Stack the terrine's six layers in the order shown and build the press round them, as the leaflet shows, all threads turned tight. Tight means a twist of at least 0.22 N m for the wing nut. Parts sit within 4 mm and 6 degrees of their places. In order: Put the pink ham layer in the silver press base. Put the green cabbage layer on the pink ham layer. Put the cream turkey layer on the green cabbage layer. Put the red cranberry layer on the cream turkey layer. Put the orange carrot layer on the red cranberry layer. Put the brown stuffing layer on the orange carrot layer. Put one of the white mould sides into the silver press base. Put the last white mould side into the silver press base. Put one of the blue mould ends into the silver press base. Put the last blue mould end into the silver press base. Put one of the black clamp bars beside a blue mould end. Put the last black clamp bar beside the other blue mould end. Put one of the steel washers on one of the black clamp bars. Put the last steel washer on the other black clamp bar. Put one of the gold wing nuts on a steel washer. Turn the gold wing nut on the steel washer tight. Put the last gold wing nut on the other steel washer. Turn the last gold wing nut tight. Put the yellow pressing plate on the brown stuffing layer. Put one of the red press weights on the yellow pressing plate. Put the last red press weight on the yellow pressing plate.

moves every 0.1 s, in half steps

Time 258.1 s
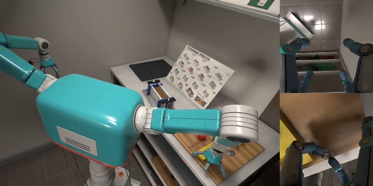C538 R598700362502600499432501427017t500484611i586500616m500515611r416500618e573587331 L358661492500600499405501530089t500551623i551500623m500449623r449500623e329583430

R499432521
R499436556
R499448595r503500501
R498460620501502502500
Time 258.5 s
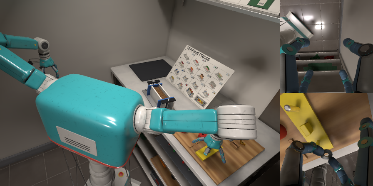C538 R598687377502600500432501427017t500484611i584500618m500515611r420500619e570584331 L358661492500600499405501530089t500551623i551500623m500449623r449500623e329583430

R493468627
R481472626
R469472624
R456472621
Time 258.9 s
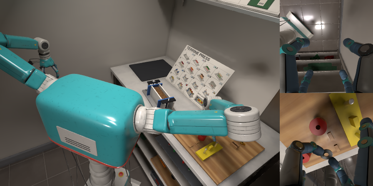C538 R594682401501600500431501427017t500484611i584500618m500515611r421500620e583594339 L358661492500600499405501530089t500551623i551500623m500449623r449500623e329583430

R448472618
R442470615
R435470611e553582601
R430472610500502500500e540572619
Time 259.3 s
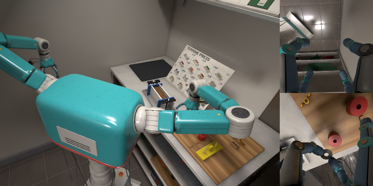C538 R580676429501600500431501428017t500484611i584500618m500515611r421500620e596612357 L358661492500600499405501530089t500551623i551500623m500449623r449500623e329583430

R427472609e525568633
R426474605e510560634
R427474604501500502500e492540634
R434480594
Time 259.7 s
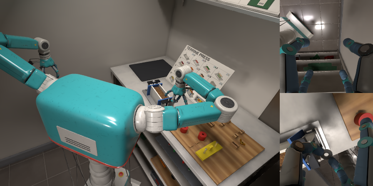C538 R564671452501600500430500428017t500484611i584500618m500515611r421500620e598624386 L358661492500600499405501530089t500551623i551500623m500449623r449500623e329583430

R443490578
R465508549
R486524521
R496520502
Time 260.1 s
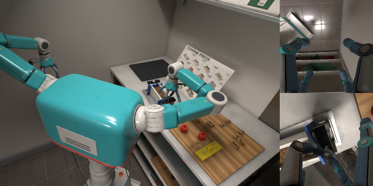C538 R558674462501600500430500428017t500484611i583500618m500515611r421500620e594628401 L358661492500600499405501530089t500551623i551500623m500449623r449500623e329583430

R499508498
hold
hold
hold
R499500498
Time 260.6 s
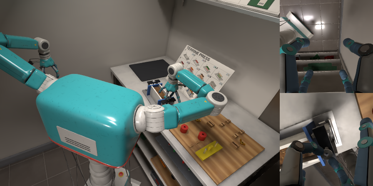C538 R558674462501600500430500428017t500484611i583500618m500515611r421500620e594628400 L358661492500600499405501530089t500551623i551500623m500449623r449500623e329583430

R499502498
R499506498
R499506498
R499506498
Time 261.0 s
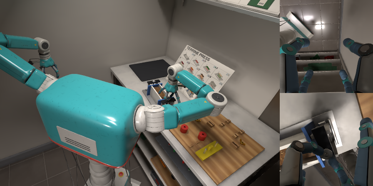C538 R557676461501600500430500428017t500484611i583500618m500515611r421500620e594629400 L358661492500600499405501530089t500551623i551500623m500449623r449500623e329583430

R499504498
R499502498
hold
R500498500
hold
R500498500
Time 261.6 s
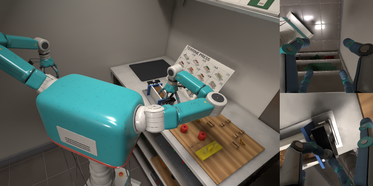C538 R557677461501600500430500428017t500484611i583500618m500515611r421500620e594630400 L358661492500600499405501530089t500551623i551500623m500449623r449500623e329583430

R499504498
R499510498
R499512498
R500512500
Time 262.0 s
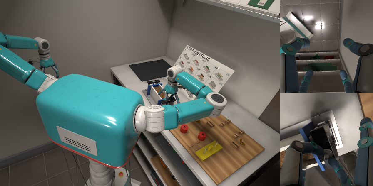C538 R557679461501600500430500428017t500484611i583500618m500515611r421500620e594631400 L358661492500600499405501530089t500551623i551500623m500449623r449500623e329583430

hold
Rt500502499
R499498498t500501500m500498499
Rt500499500m500501500
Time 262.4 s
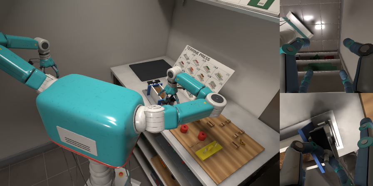C538 R557680461501600500430500428017t500484611i583500618m500515611r421500620e594631400 L358661492500600499405501530089t500551623i551500623m500449623r449500623e329583430

Rt500498500m500502500
Rt500496500m500504500
R500498500t500495500i504500497m500506500r494500497
Ri508500494m500506500r489500494
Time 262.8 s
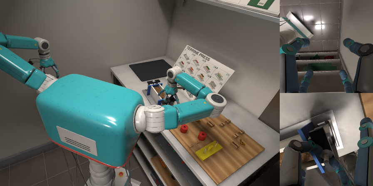C538 R557680461501600500430500428024t500481611i584500618m500518611r420500619e594631400 L358661492500600499405501530089t500551623i551500623m500449623r449500623e329583430

Rt500497500i509500494r488500492
Ri509500493m500502501r490500493
Rr493500495
hold
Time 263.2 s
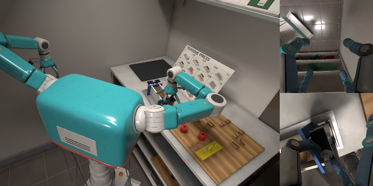C538 R557680461501600500430500428030t500478611i594500611m500522611r406500610e594631400 L358661492500600499405501530089t500551623i551500623m500449623r449500623e329583430

R499486498i502500498r498500498
R499474498m500501500r498500498
R499470498i501500499
R499472498
